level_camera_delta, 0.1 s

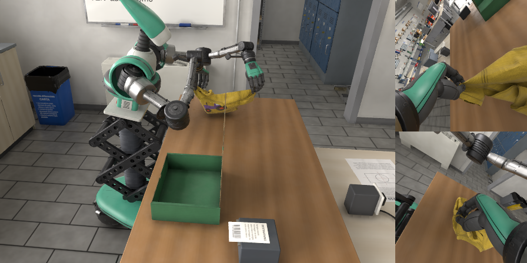R -2 619 1545, -5 100 -1, 30 2 95, 0, tips 17 43 123, 21 57 126, 5 56 126, -13 49 122, -28 51 110. L 282 618 1518, 18 98 -1, -15 4 99, 0, tips 16 -46 122, 20 -58 126, 4 -55 124, -13 -51 122, -28 -53 110. Base. Camera 1597, 0 49 87, 100 -1 0

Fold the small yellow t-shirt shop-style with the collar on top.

R496483504500498501500t504536478i498474488m500486493r500500499l500500500 L511483508500499498500t505467479i500524488m501510495r500499500l500500500 B500500500
